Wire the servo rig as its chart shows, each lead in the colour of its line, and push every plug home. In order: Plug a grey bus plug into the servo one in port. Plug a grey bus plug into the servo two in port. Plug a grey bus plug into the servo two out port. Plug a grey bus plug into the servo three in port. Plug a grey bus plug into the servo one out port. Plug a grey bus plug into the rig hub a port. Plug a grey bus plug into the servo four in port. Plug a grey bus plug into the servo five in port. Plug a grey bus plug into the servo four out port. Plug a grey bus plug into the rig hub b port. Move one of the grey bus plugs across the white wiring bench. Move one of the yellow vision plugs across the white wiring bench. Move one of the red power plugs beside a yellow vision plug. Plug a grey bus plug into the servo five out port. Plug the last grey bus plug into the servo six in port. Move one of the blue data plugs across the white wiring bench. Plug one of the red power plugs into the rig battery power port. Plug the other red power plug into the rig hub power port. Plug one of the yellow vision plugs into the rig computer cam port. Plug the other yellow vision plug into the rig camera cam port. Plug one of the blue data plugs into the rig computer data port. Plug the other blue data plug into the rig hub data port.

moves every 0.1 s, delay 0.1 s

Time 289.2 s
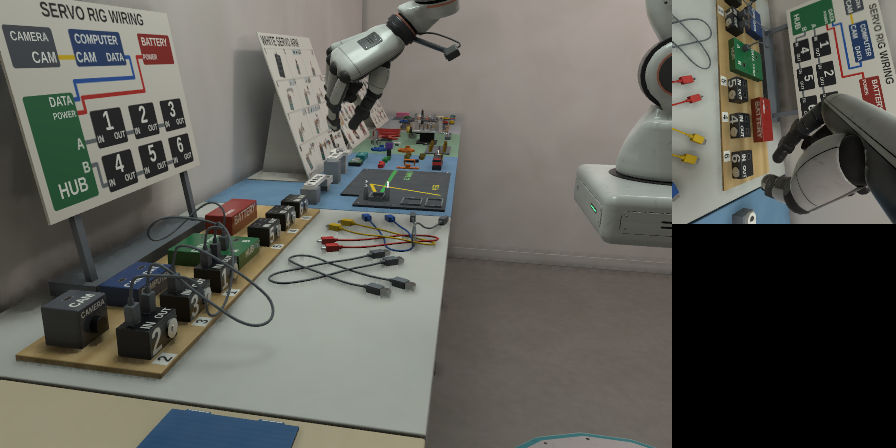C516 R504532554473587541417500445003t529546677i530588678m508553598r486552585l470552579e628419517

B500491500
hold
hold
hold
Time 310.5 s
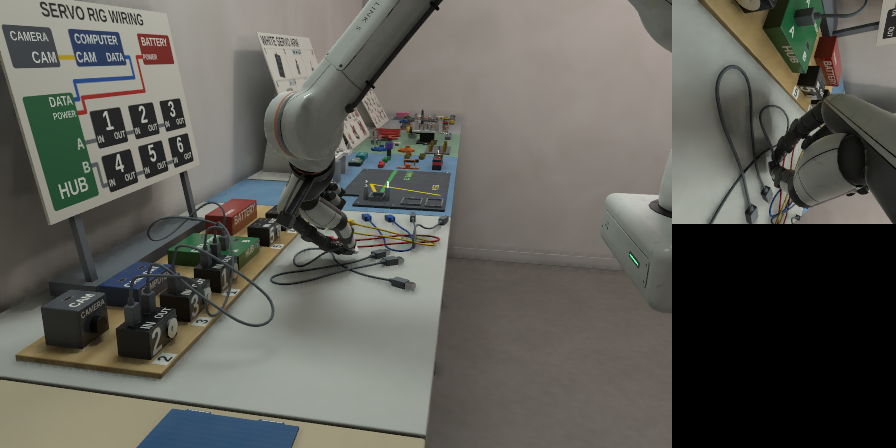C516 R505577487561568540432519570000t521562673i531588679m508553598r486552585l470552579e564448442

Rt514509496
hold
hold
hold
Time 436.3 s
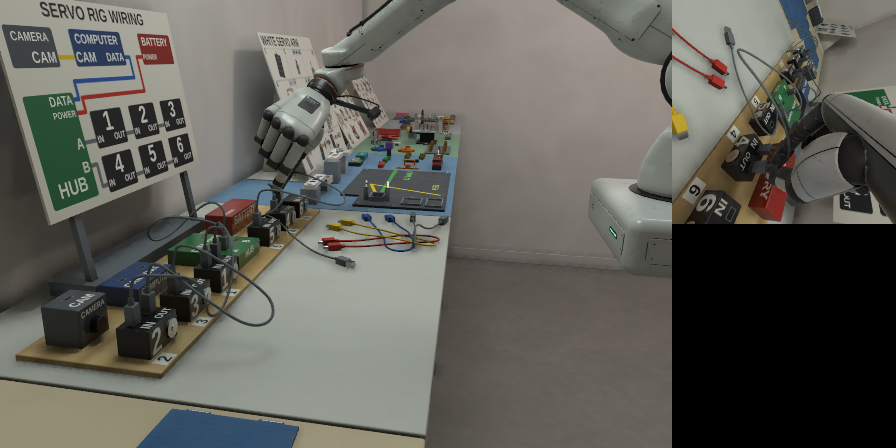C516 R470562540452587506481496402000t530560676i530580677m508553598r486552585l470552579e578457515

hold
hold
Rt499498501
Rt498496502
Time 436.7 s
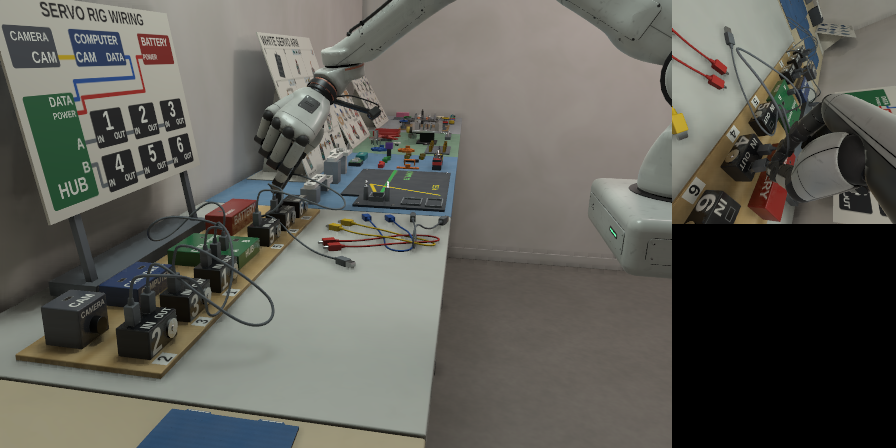C516 R470562540452587506481496402000t531565674i530582678m508553598r486552585l470552579e578457515

Rt499494502
R500500502
R499500505t501504499
R499501504t502511497
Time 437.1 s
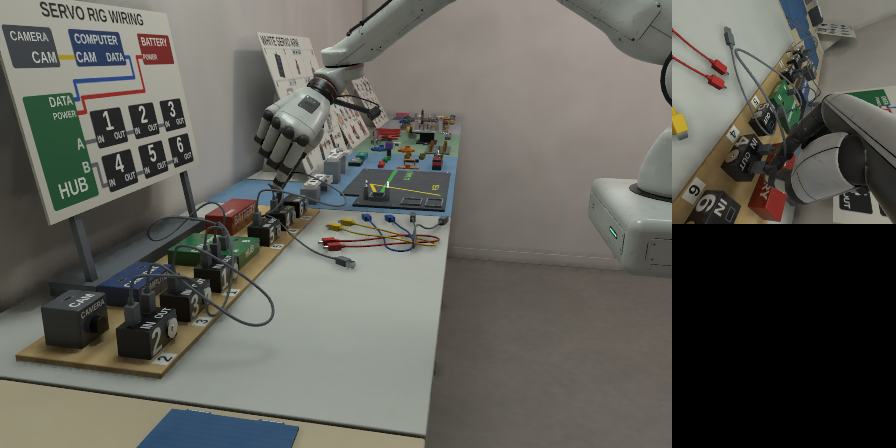C516 R470562540452587506481496402000t530555677i529574676m508553598r486552585l470552579e577458516

R500503502
R501505500t501513495
R502506499t501517493
R501507499t502519491
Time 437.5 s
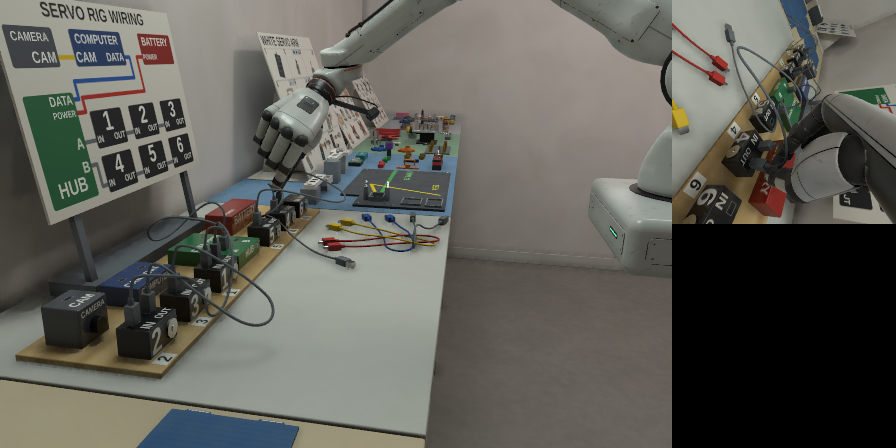C516 R469563541451587506481496402000t530558676i529574675m508553598r486552585l470552579e577459516

R501508499t503520490
R502508499t501508497
R502507498t501501501
R502507498t501499502
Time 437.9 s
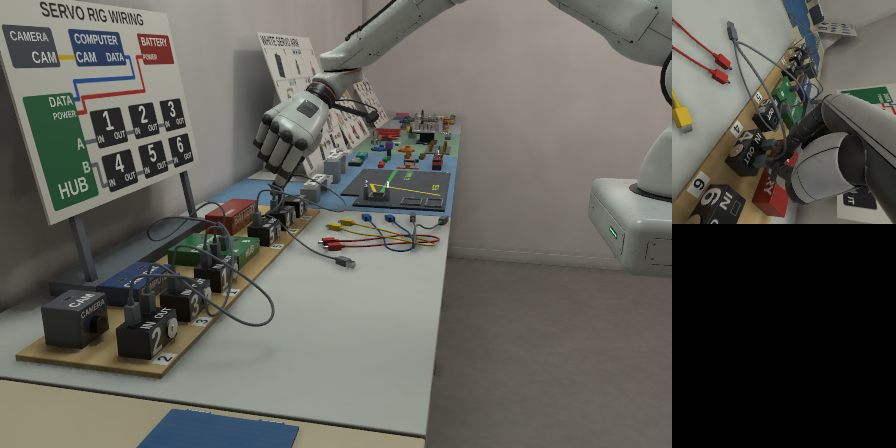C516 R469564541451587506481496402000t530565673i530578677m508553598r486552585l470552579e577460516

R502508498t501500501
R503507499
hold
R501499500500500500500t502503499
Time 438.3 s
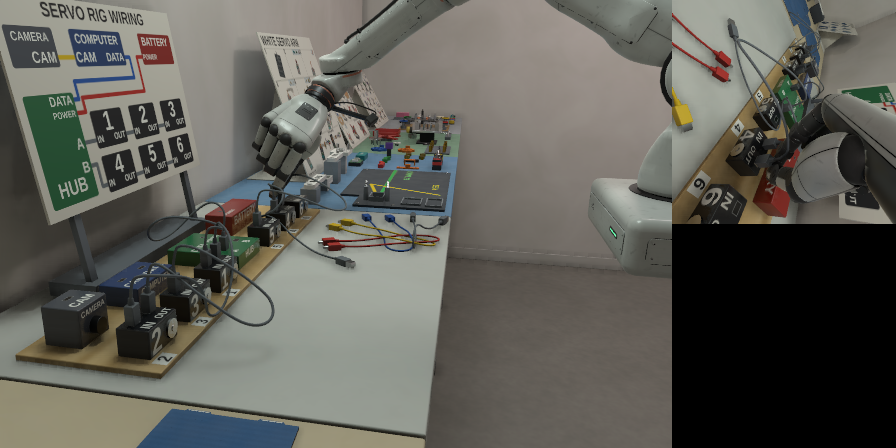C516 R468565541451587506481496402000t529560676i529577676m508553598r486552585l470552579e576461517

hold
hold
R503500499
hold
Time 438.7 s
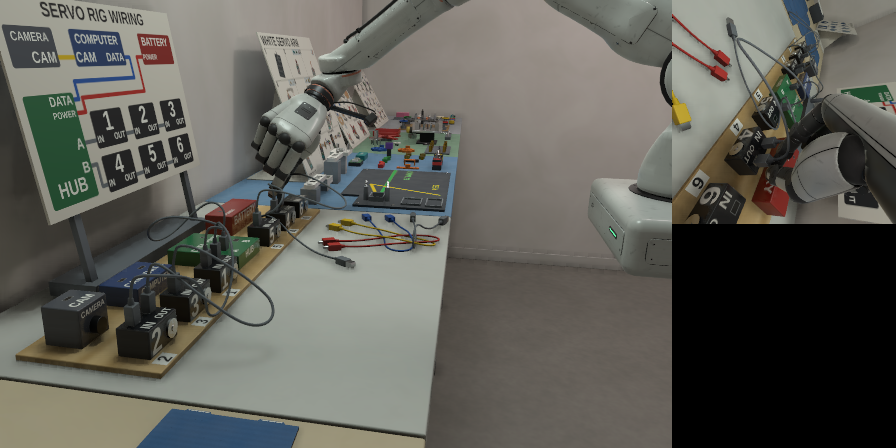C516 R468565541451587506480496402000t529560676i529577676m508553598r486552585l470552579e576461517

hold
R503497499
R503492499
R503492499
hold
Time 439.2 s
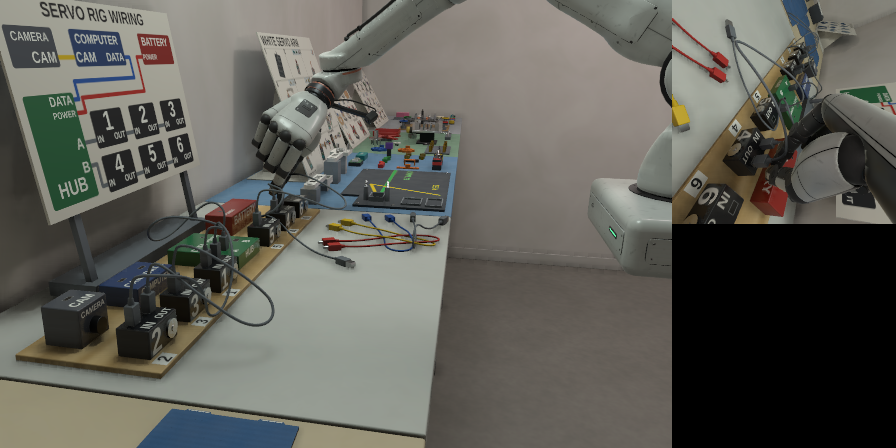C516 R468563541451587506480496402000t530559676i530576676m508553598r486552585l470552579e577460516

hold
R500499500
hold
Rt499492502i500506502
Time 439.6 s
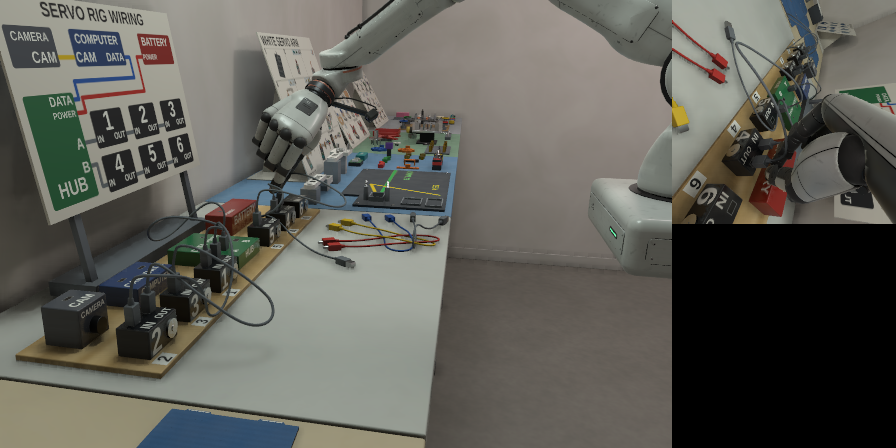C516 R468563541451587506481496402000t530559676i530576676m508553598r486552585l470552579e577460516

Rt500487501i500507501
hold
Rt500492500i500506501
hold
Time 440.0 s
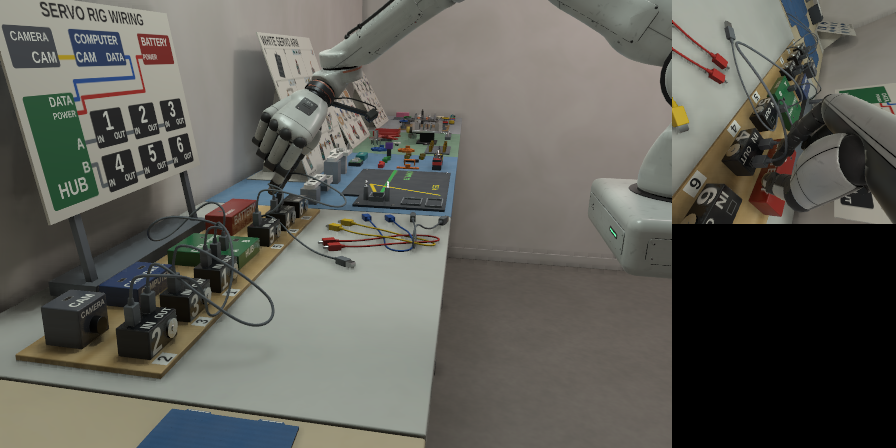C516 R468563541451587506481496402000t530547677i530584678m508553598r486552585l470552579e577460516

hold
hold
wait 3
R505498497
R509498495500499499500
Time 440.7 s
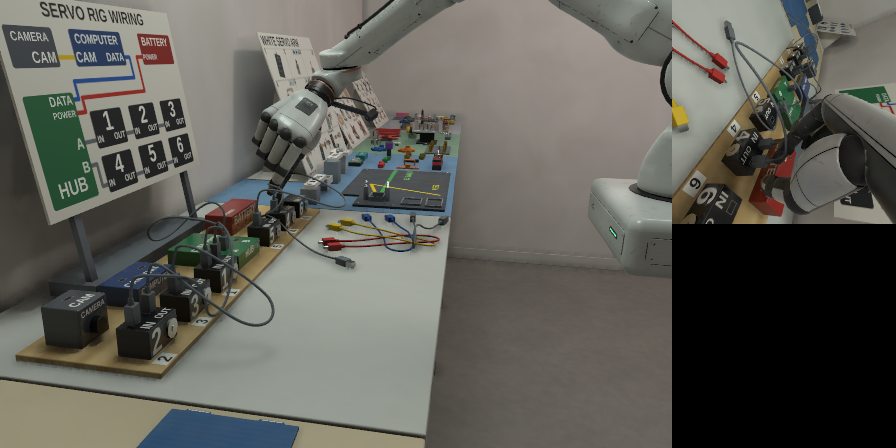C516 R469563541451587506481496402003t529545677i530586678m508553598r486552585l470552579e577459516

R507498496
hold
hold
Rt500511500i501495500
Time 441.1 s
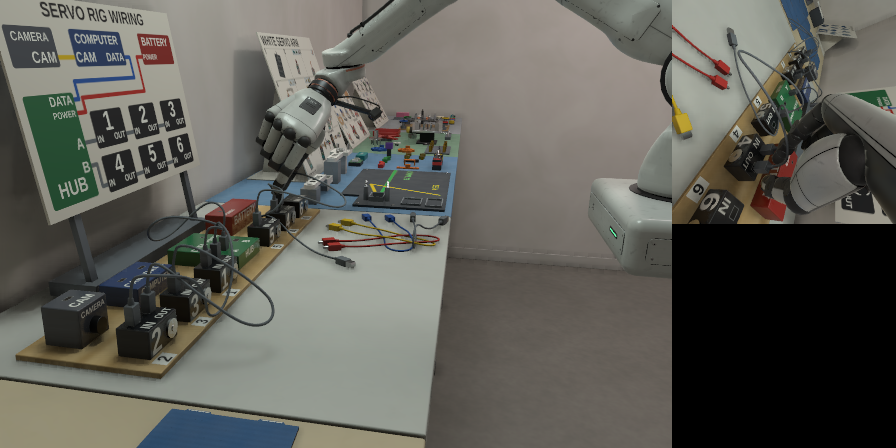C516 R471563540452587506481496402003t530545677i530586678m508553598r486552585l470552579e578458516

Rt500514498i500488496
Rt501515497
Rt501509498i499489496
Rt501512497i499489496
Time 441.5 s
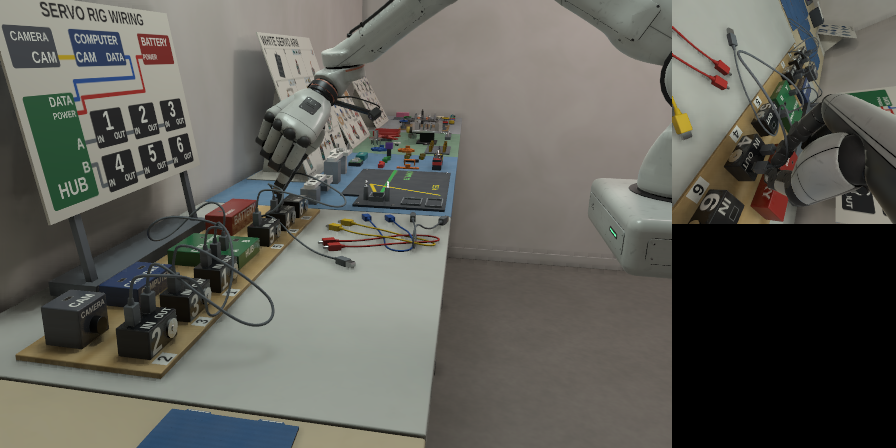C516 R471563540452588506481496402000t530556676i530579676m508553598r486552585l470552579e578458516

Rt502517495
Rt502521493i500489495
Rt503524491
Rt504525489
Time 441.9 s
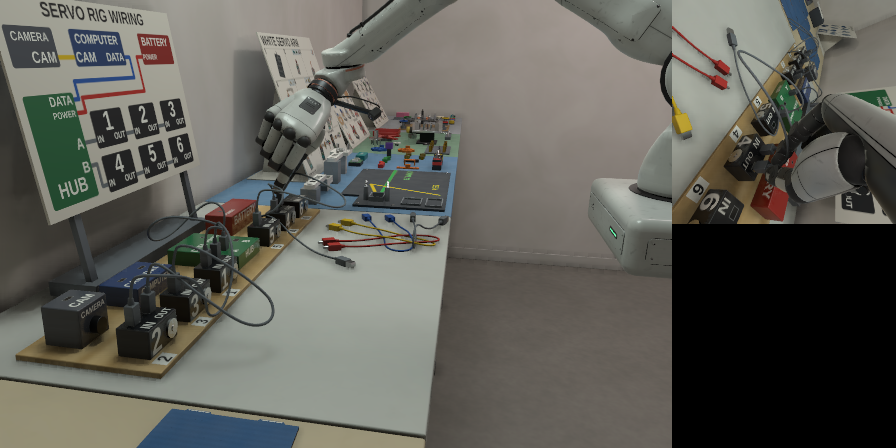C516 R471563540452588506481496402000t530560676i531580677m508553598r486552585l470552579e578458516

hold
hold
R500500500
R499500500
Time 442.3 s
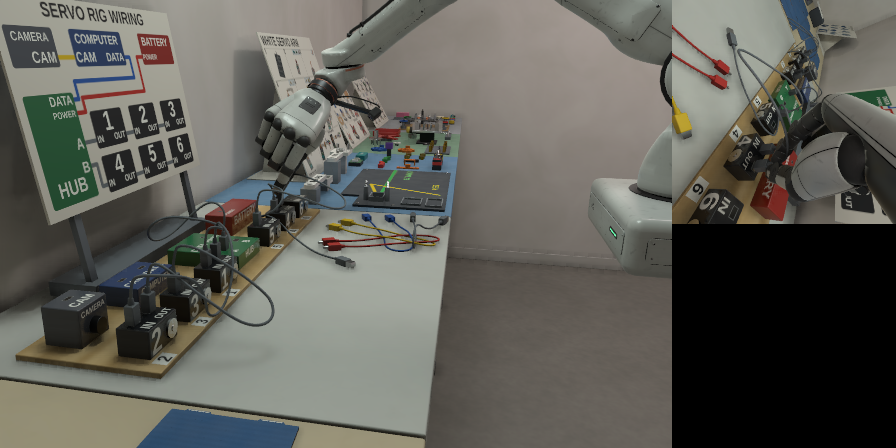C516 R470563540452588506481496402000t531562675i531582677m508553598r486552585l470552579e578458516

R499501500
R500503499
R501505499
R501507499t499499500
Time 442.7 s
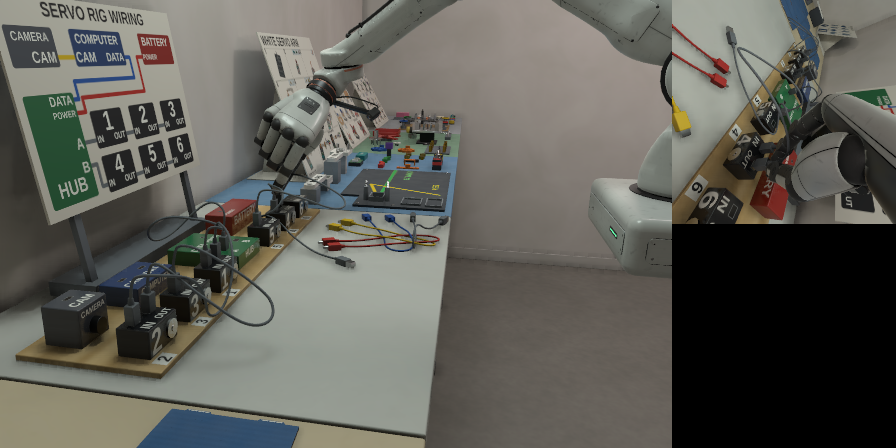C516 R470563540452587506481496402000t531564674i531583677m508553598r486552585l470552579e577459516

R501508499t498498500
R501509500t499497500
R501509500t501502499
R502508500t502508498
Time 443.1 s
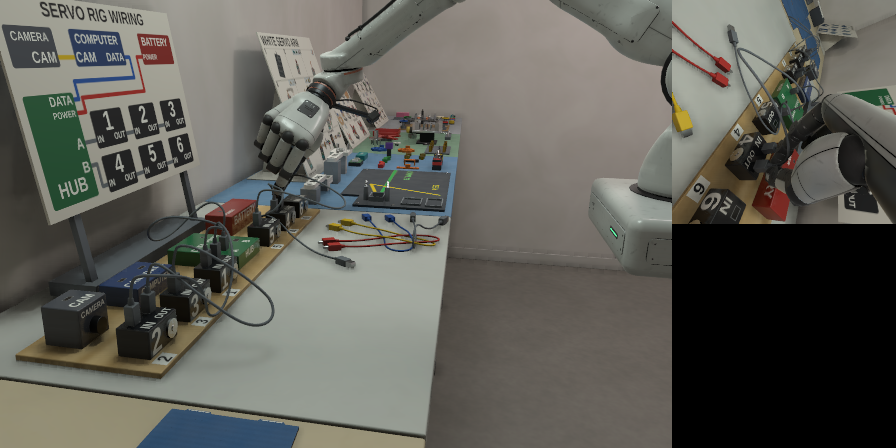C516 R469565540452587506481496402000t529557676i531577675m508553598r486552585l470552579e576460516

Rt502510498
hold
hold
R502508500t505508498
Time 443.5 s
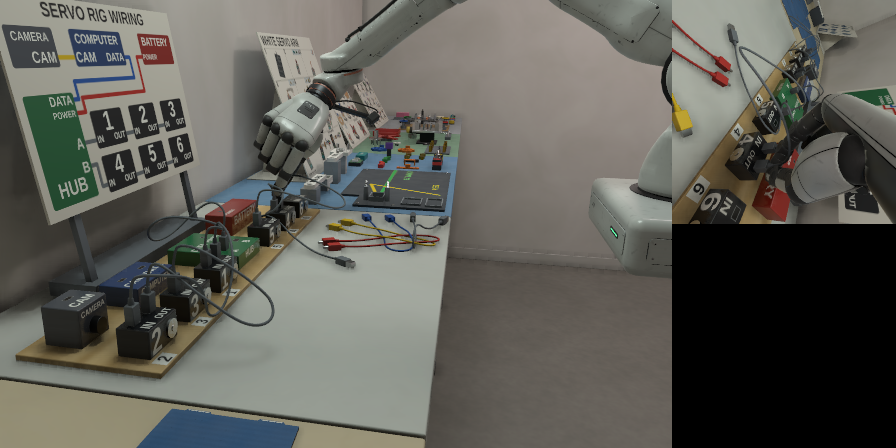C516 R470565540452587506481496402000t529559676i531578676m508553598r486552585l470552579e576460516

Rt508508498
Rt510507498
Rt511507497
R503507500
R503504499t511507497
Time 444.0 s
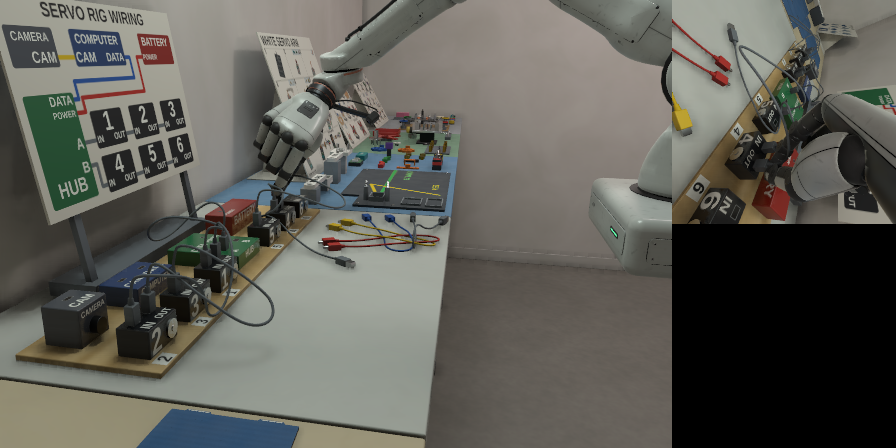C516 R469564540452587506481496402000t531559676i531578676m508553598r486552585l470552579e577460516

R503502499
hold
R503503499500500500500t504508498
Rt502508498
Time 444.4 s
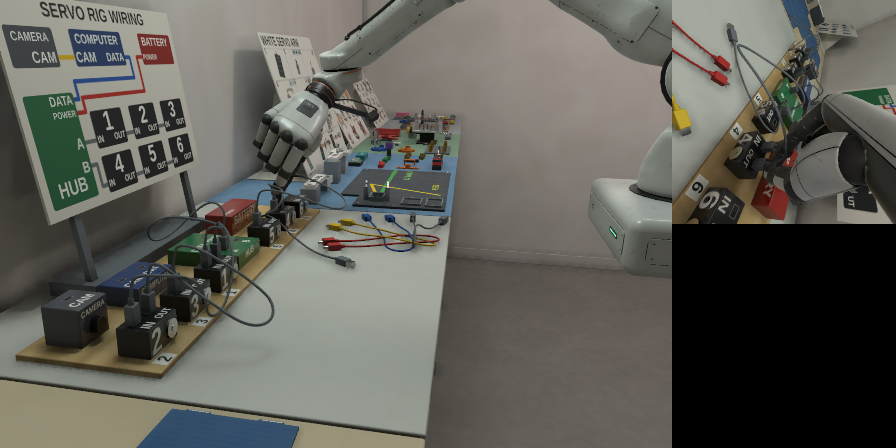C516 R469564540452587506481497402000t534559676i531577675m508553598r486552585l470552579e577459516

hold
Rt498495500i500505500
Rt499492499
Rt500493499i500505500
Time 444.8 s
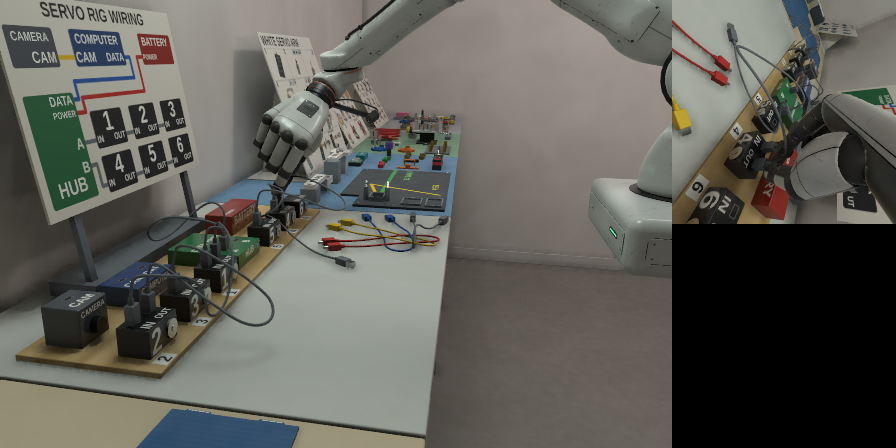C516 R469564540452587506481497402000t532559676i531579675m508553598r486552585l470552579e577459516

Rt503491500i501505500
Rt503496501i501503500
Rt501502501i501501500
Rt500505501i500497500
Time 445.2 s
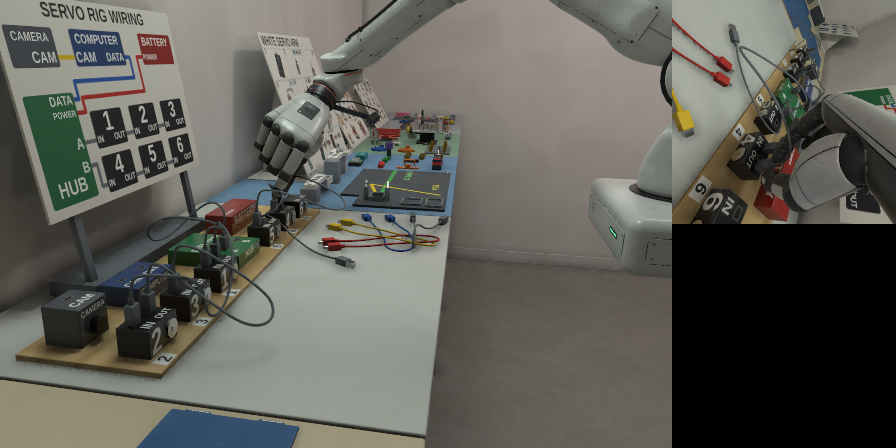C516 R470565540452587506481496402000t534550676i531584675m508553598r486552585l470552579e577459516

Rt499505500i500495500
Rt499505500i500495500
Rt499507499i499494500
Rt498510498i499493499
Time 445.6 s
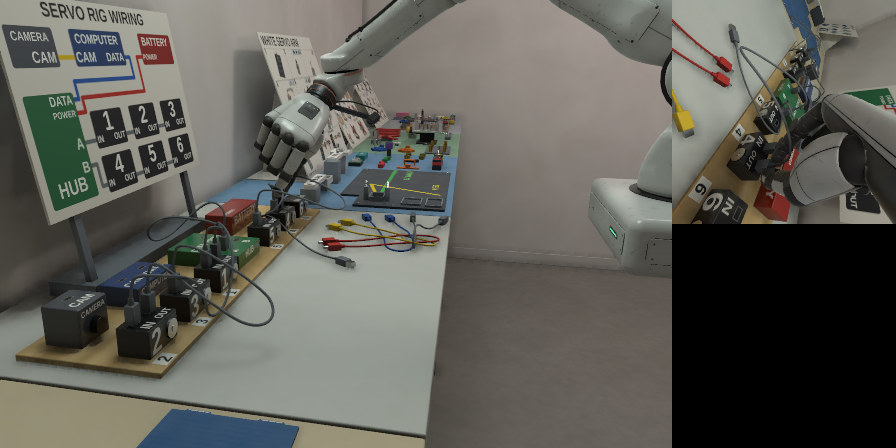C516 R470565540452587506481496402000t533553677i532582676m508553598r486552585l470552579e577459516

Rt498511497i498492497
Rt499512496i499494498
R501499500t500513495i499497498
R501494500t501512495i500498499
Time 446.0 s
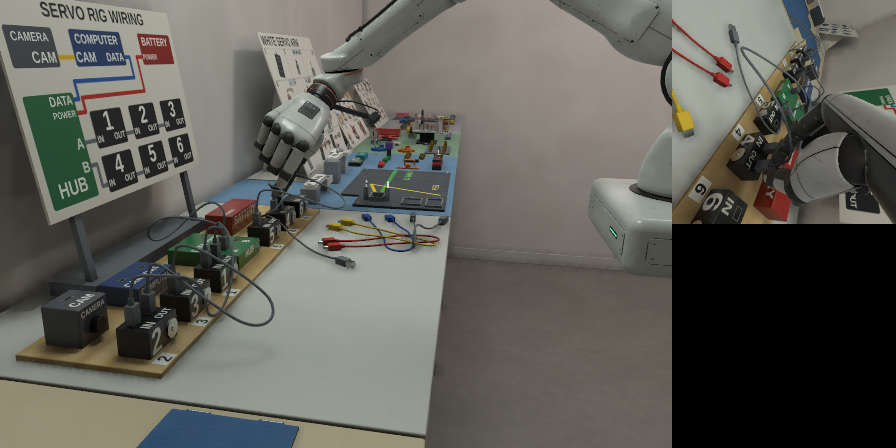C516 R470565540452587506481496402000t532556677i530582677m508553598r486552585l470552579e577459516

R500490499
R500491499t504492502i501498499
Rt504486504
Rt501490503i500498499
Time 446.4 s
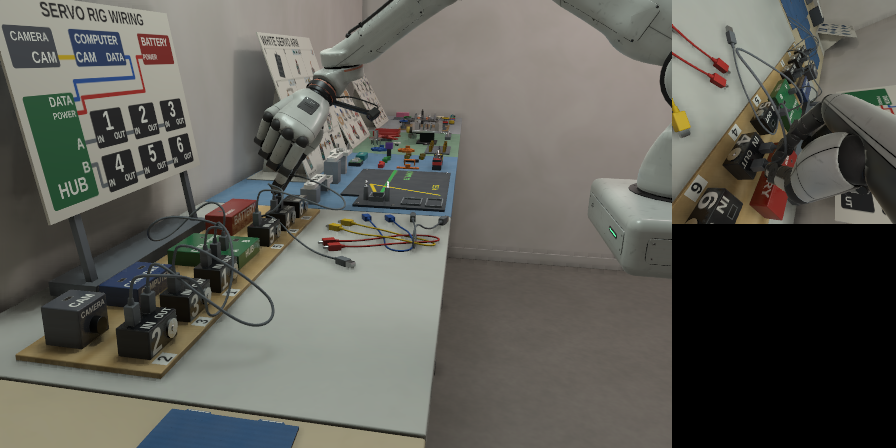C516 R470563540452587506481496402000t533560675i531582676m508553598r486552585l470552579e577458516

Rt497497501i499498501
Rt494495500i499504502
Rt495495499i499505502
hold
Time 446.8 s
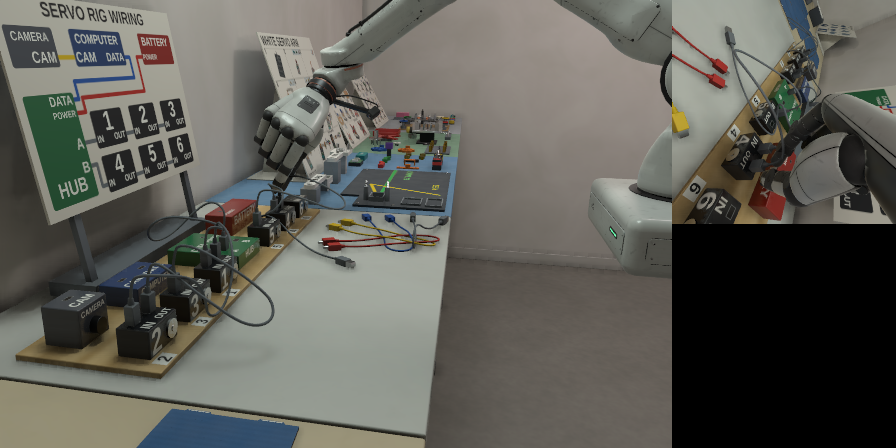C516 R470562540452587506481496402000t531548678i530583677m508553598r486552585l470552579e577458515

R501499499
Ri500501500
hold
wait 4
R501484500
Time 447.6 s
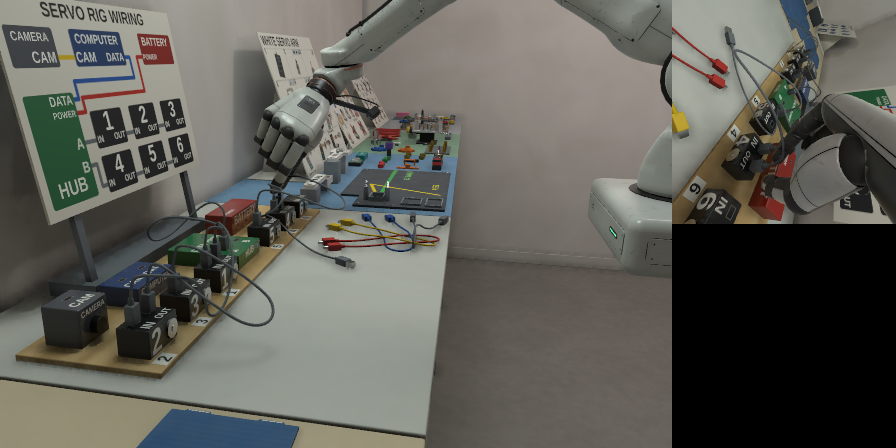C516 R470562540452587506481496402003t529545677i530586678m508553598r486552585l470552579e577458515

R502468499
R505458497500502501500
R510459495499503501500
R519467490498506503500
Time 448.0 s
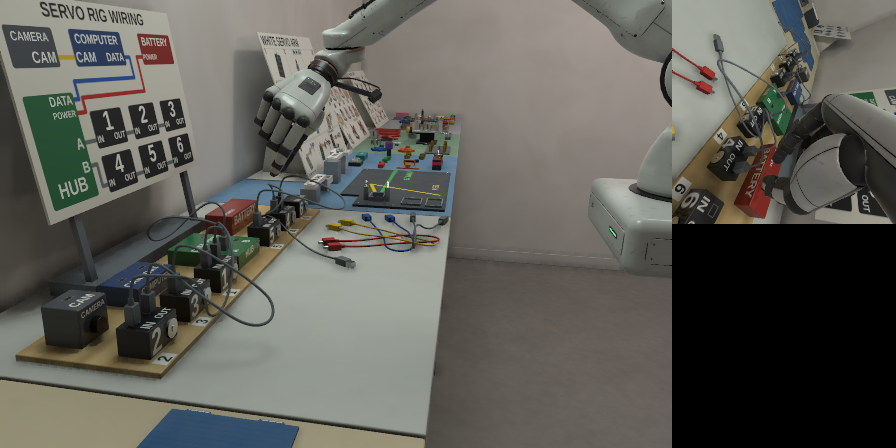C516 R471549539451587507479496402003t529545677i530586678m508553598r486552585l470552579e583449512

R528476485498509505500
R535485481500511506500
R537487479502512507500
R538489477504512506500
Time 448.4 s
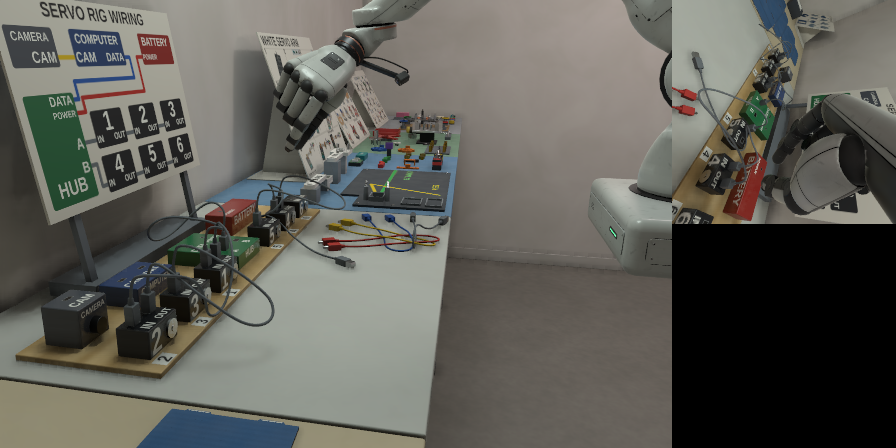C516 R483539534446583514465493406003t529545677i530586678m508553598r486552585l470552579e599432501

R539489476506511505500
R537490476507510504500
R530492481507507503500
R520495488505504501500
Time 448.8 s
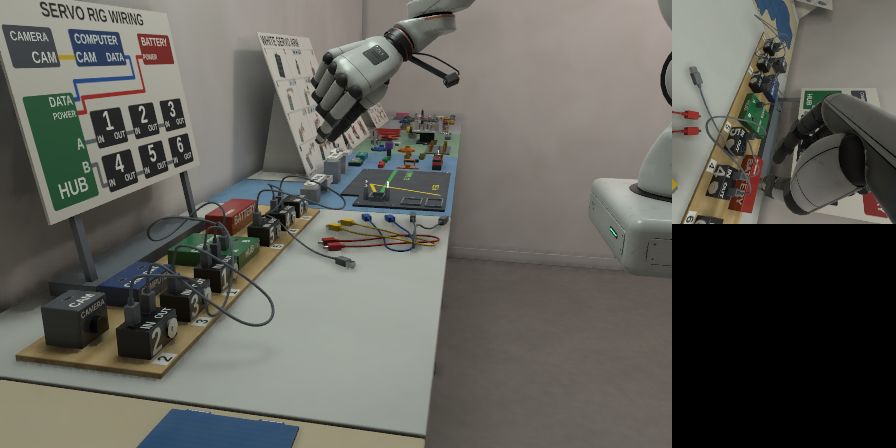C516 R499534525442575531451497413003t529545677i530586678m508553598r486552585l470552579e618421486

R509498495
hold
hold
R500499500
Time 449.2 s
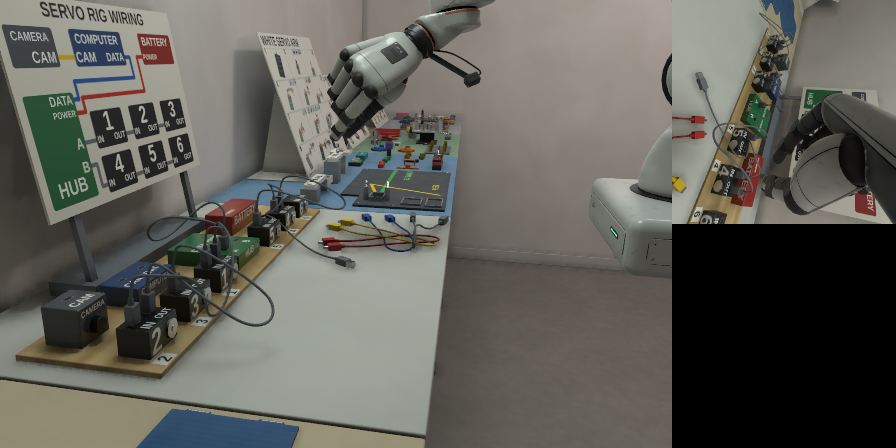C516 R502533523442574534449500414003t529545677i530586678m508553598r486552585l470552579e620420484

B500498500
B499489500
B498474500
B497460500
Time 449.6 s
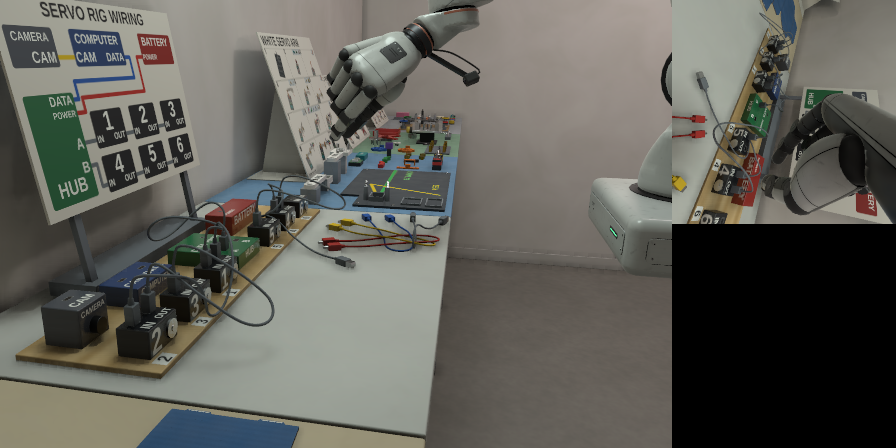C516 R502533524443574535449500414003t529545677i530586678m508553598r486552585l470552579e621420485

B497450500
B497444500
B496442501
B496443501
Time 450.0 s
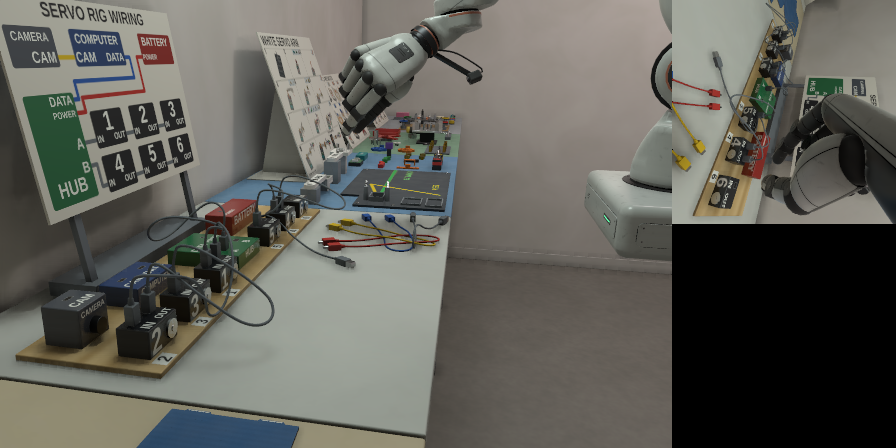C516 R509533548443574534449500414003t529545677i530586678m508553598r486552585l470552579e628420511

B497452500
B497461500
B498476500
B499490500
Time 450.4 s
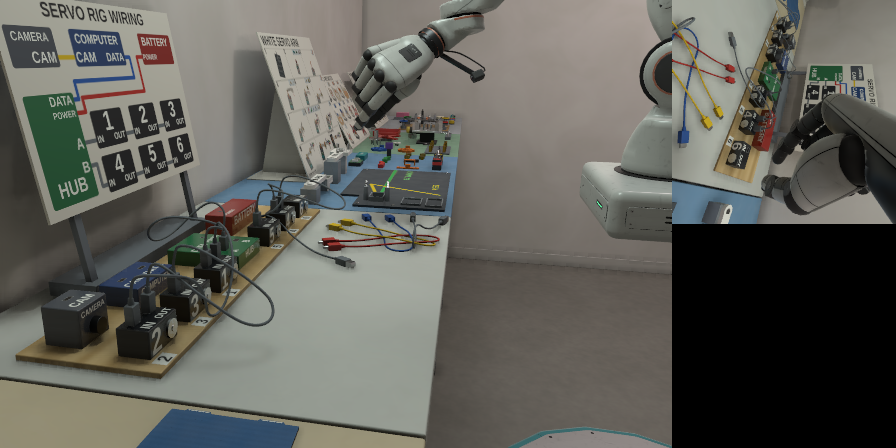C516 R515533567442574534449499414003t529545677i530586678m508553598r486552585l470552579e633420528

hold
hold
hold
hold
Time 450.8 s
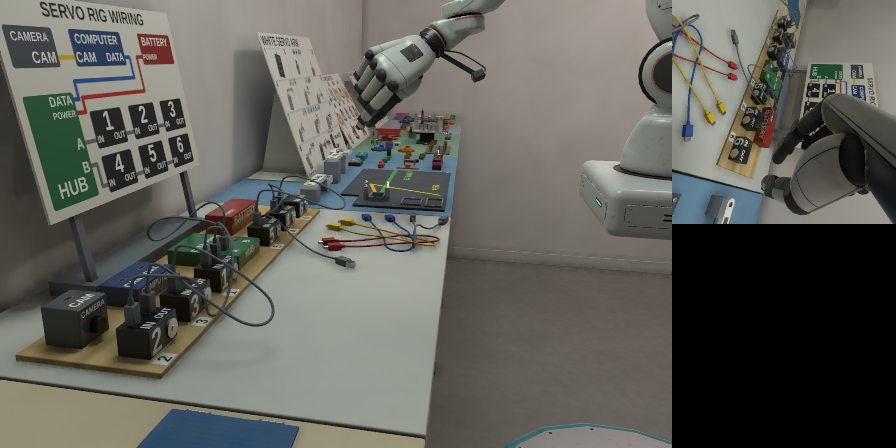C516 R515533567442574534449500414003t529545677i530586678m508553598r486552585l470552579e633420528

hold
hold
R501501487497501503500
R500503472493503507500
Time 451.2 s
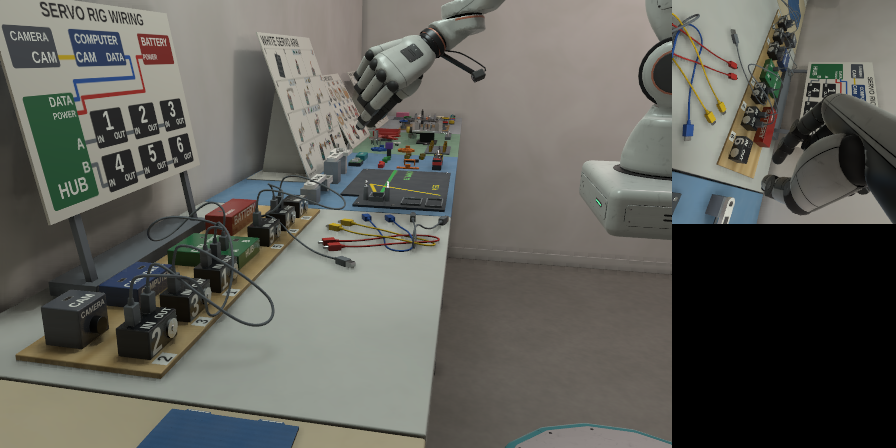C516 R515533565442574533448497414003t529545677i530586678m508553598r486552585l470552579e633420528

R500505459492504510500
R499507452492504511500
R500507453493504510500
R499506459495503508500
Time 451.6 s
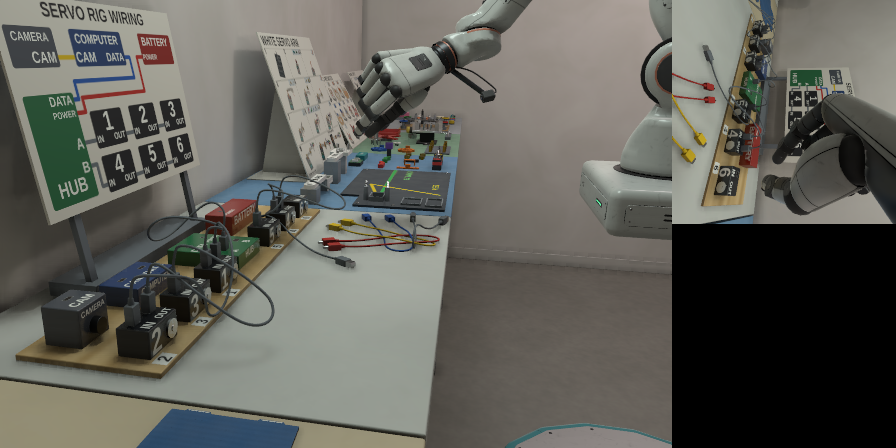C516 R514536546434569529444480419003t529545677i530586678m508553598r486552585l470552579e635419524

R496504467497502507500
R491504472498501506500
R485505468499501505500
R480506461500501506500
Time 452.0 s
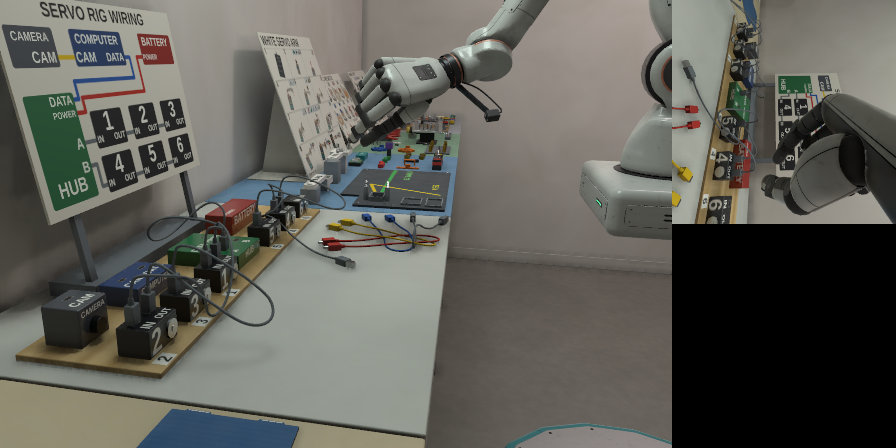C516 R511537534430565529443473422003t529545677i530586678m508553598r486552585l470552579e633419523

R481506455501501506500
R484506453502501506500
R490507452503501505500
R496510454504502503500
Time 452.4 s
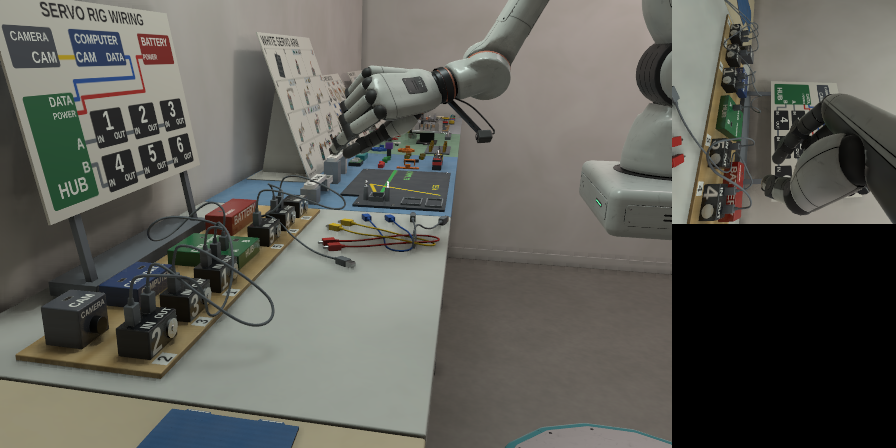C516 R503541512426558533443471423003t529545677i530586678m508553598r486552585l470552579e623422517

R503517459505503501500
R508524464506503499500
R513529469508503497500
R516528473509503496500
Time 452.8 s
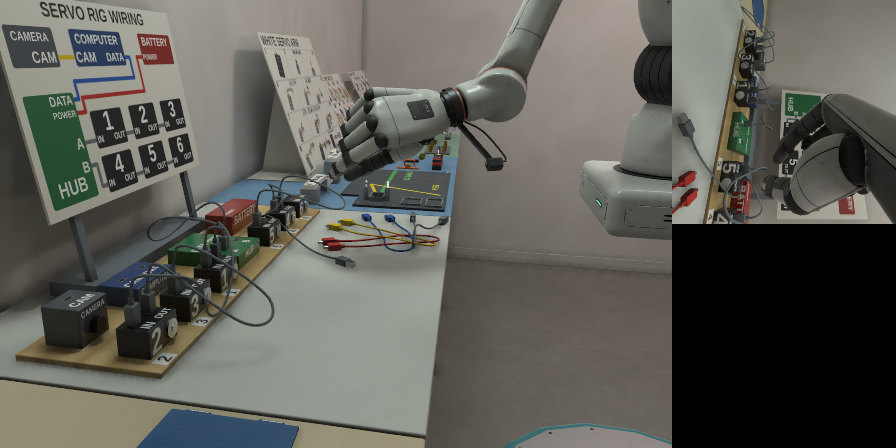C516 R506550496429556543438480424003t529545677i530586678m508553598r486552585l470552579e616425508

R514523479507503497500
R508518483506503498500
R502522480507503497500
R497527475509504496500
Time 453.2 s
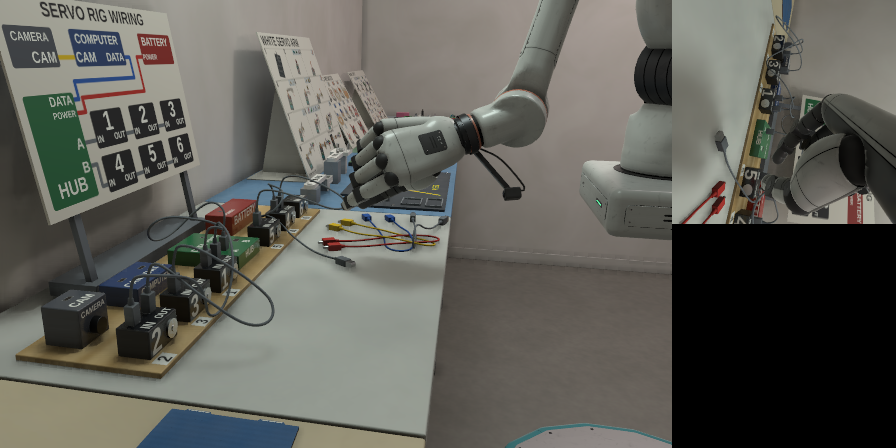C516 R510561488434553553433491426003t529545677i530586678m508553598r486552585l470552579e609430497

R496523477508505497500
R498517483506504498500
R500508492
hold
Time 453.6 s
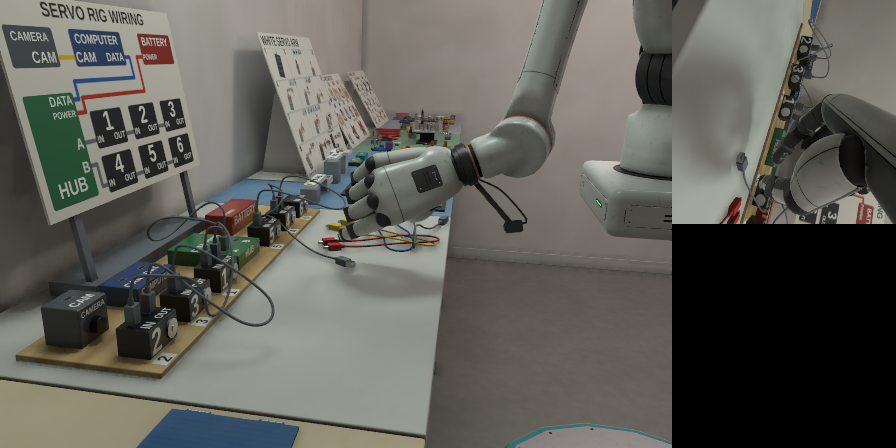C516 R509569481439550562429501430003t529545677i530586678m508553598r486552585l470552579e603437487

hold
hold
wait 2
R501499501
R501499502
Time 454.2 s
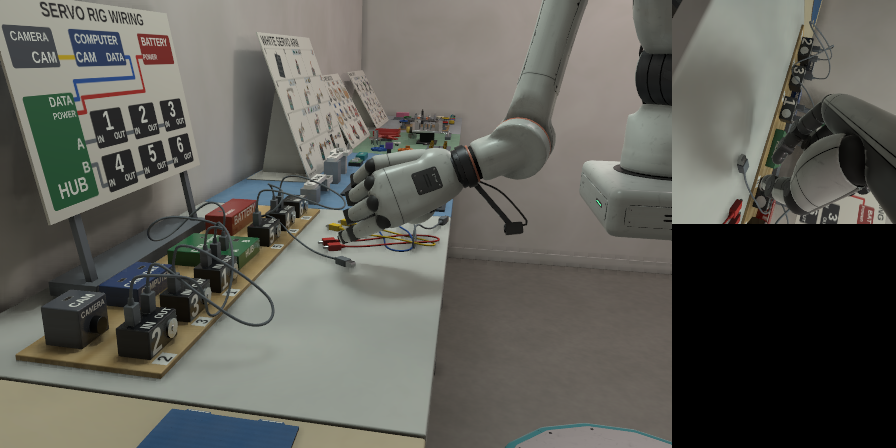C516 R509569481439550561429500429003t529545677i530586678m508553598r486552585l470552579e603436487

hold
hold
hold
R498507503500501500500
R495515506500502500500
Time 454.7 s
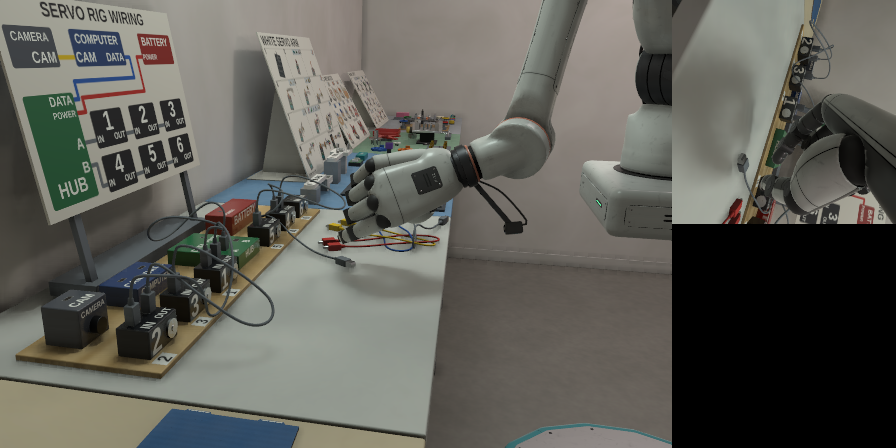C516 R509569481439550561429500429003t529545677i530586678m508553598r486552585l470552579e603436488

R493520507500502500500
R494521507
R497518505500501501500
R500513502
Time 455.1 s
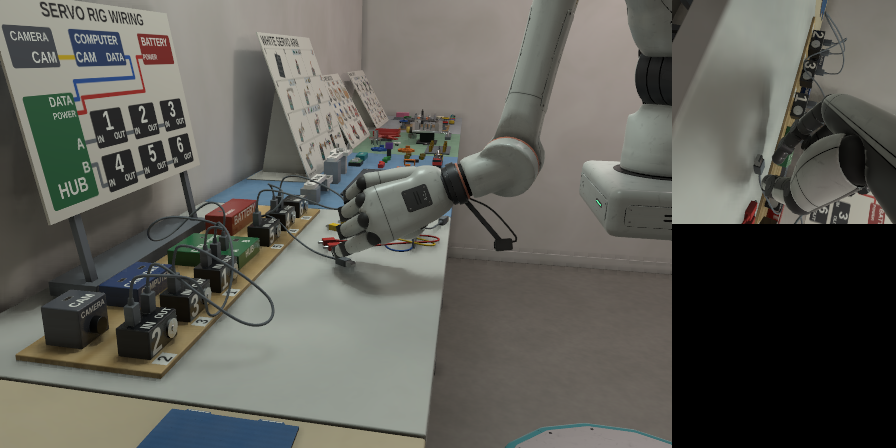C516 R505578484441550563427501432003t529545677i530586678m508553598r486552585l470552579e595444485

R502506500
hold
hold
hold
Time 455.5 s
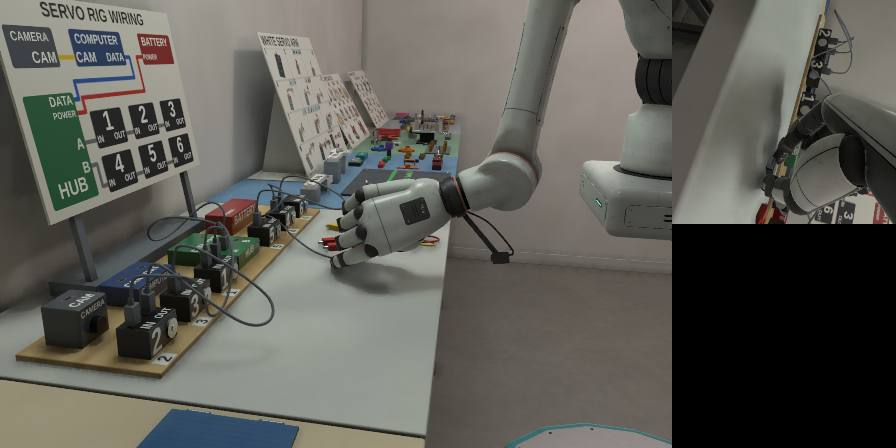C516 R506581484441550563427500432003t529545677i530586678m508553598r486552585l470552579e594446484

hold
R501500501i500499500
R500501501i500498500
R501499501
Rt501501501
R501499501i500501501
Ri500502500
